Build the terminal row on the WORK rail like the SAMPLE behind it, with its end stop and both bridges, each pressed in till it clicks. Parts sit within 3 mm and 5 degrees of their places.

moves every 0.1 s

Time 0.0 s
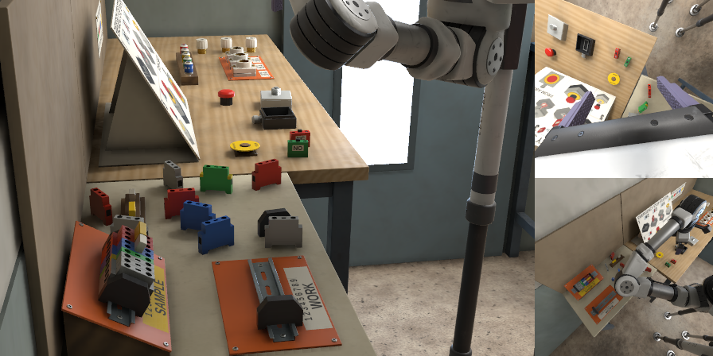C522 R518563599502597523566516427110e524548505

hold
B496498500
B487491500
B473483500
B461475499
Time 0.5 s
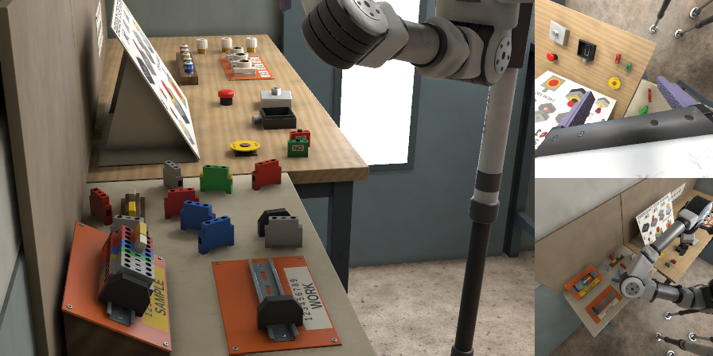C522 R524564604502597523567516427110e529548509

B453470499
B450468499
B451469499
B457472499
B467478499
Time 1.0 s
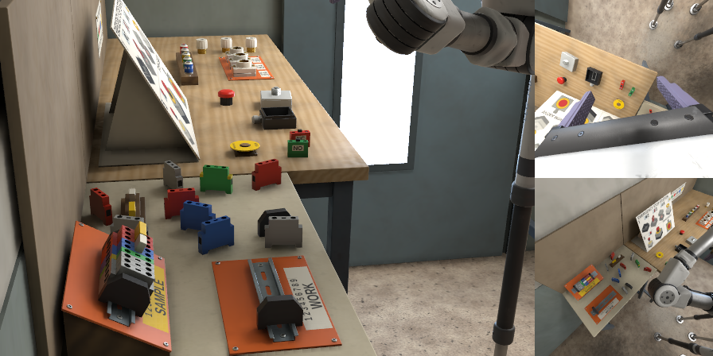C522 R547563623502597523566516427110e551548527

B479487500
hold
hold
hold
hold
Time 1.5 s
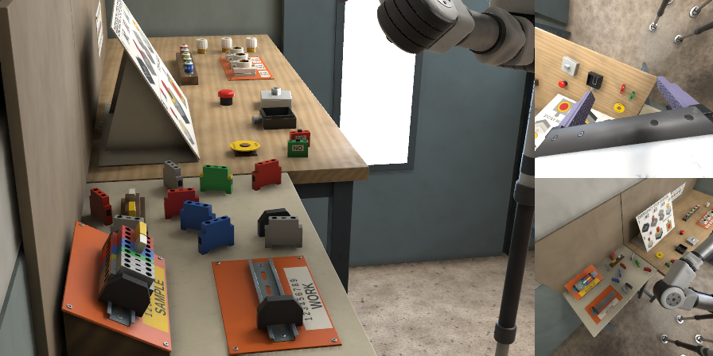C522 R550564624502597523566516427110e556548531

hold
hold
hold
hold
hold
hold
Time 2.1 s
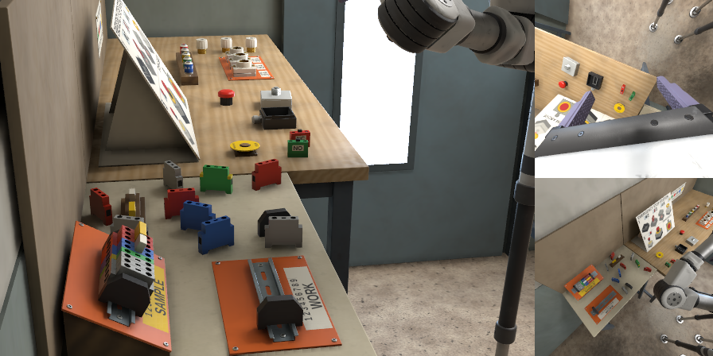C522 R550563625502597523566516427110e556548531

R498500500500498500500
R493501501500495499500
R486503501500490498500e498502501
R480504501500484498500e497503502
R473506501500479498500e498502501
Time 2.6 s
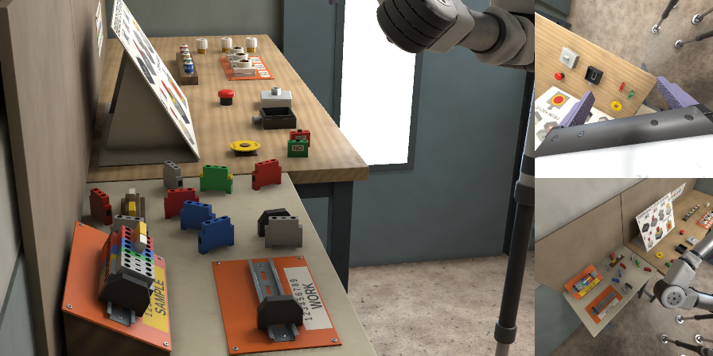C522 R545564625501597523576514436110e556549531

R467508500500474497500e498501501
R460511498500470497500e497502502
R454514496500465497500e497503502
R449518492499461497500e497503502
R445521487499457497500e497503502
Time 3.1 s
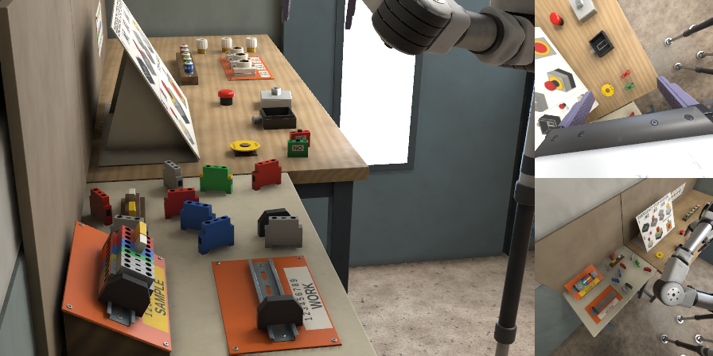C522 R524571624494598521599509487110e554550533

R442525482498454498500e496503503
R440530476498451499500e496504503
R438533469497449501500e496504503
R438536461496448503500e496504503
R441537454495447505500e496504503
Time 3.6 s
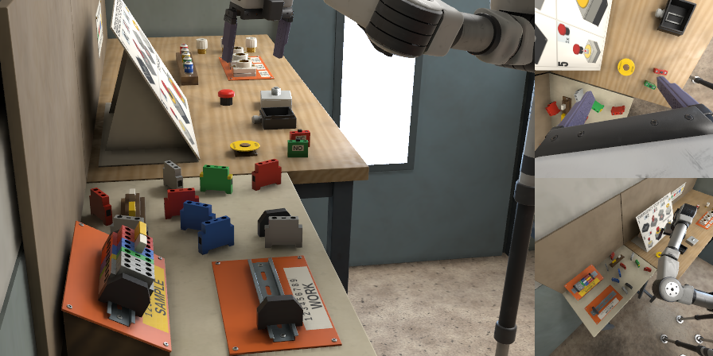C522 R493586611483598506573508567110e552552534

R444538447494447507500e497504502
R448538440493447510500
R453536434492449512500
R459532430491451515500
R465528428490454517500
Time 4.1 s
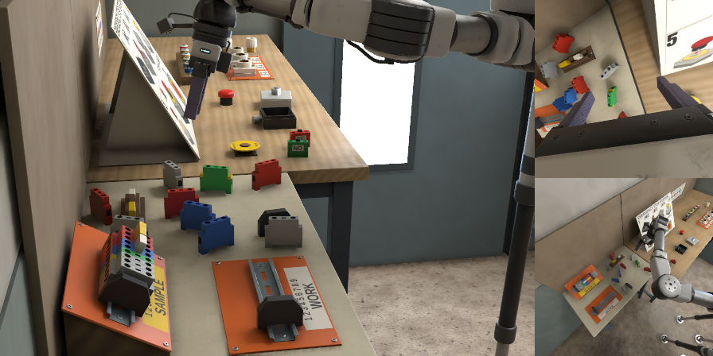C522 R467605580475593474489524596110e550554536

R471524428489457519500e498502502
R476519429489461520500e498501502
R481512430489466520500e499501501
R485508434489470520500e498505501
R489504440489474520500e498504501
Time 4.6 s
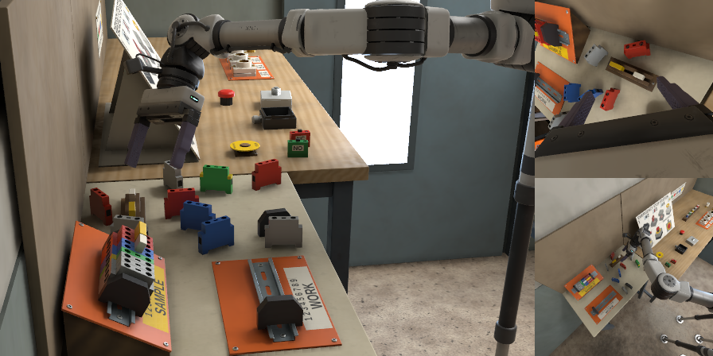C522 R454614544475577441424522562110e549556537

R492502447489478519500e499502501
R495499453490482517500e499501501
R497497461491486515500e499503500
R498496469492489513500e499503500
R499497476494492510500e499499501
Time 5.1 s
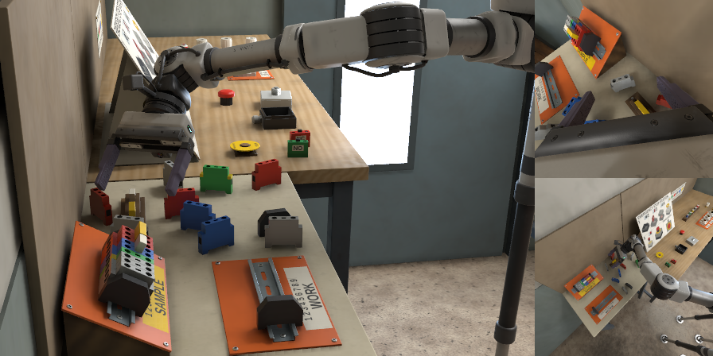C522 R451614521476559422405505532110e548558537

R499497485496495506500e500499501
R499498492498498503500
hold
hold
hold
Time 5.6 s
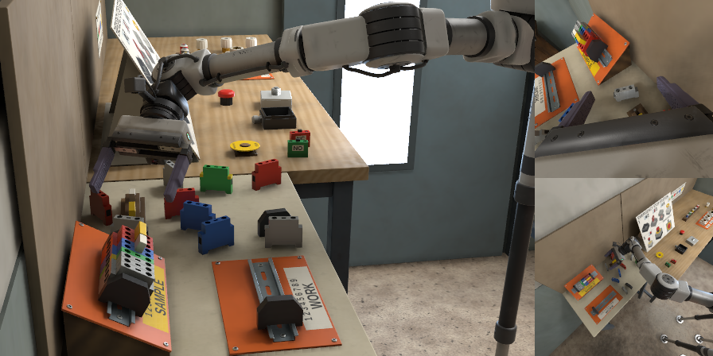C522 R451613517477554419404500528110e548558537

R500502496500499500460
R499505491500498500460
R499509489500497500460
R498511490
R499513492500498500462
